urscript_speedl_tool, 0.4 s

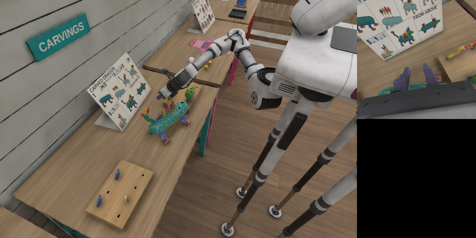R -84 741 893, -51 78 36, 56 0 83, 34. Base. Camera 933, 1 72 69, 100 -2 0

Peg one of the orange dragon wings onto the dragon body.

speedl(in_tool([0.006, 0.075, 0.045, -0.45, 0.02, 0.54]), a=5)
rq_move(177)
set_base([0.000, 0.000, 0.000])
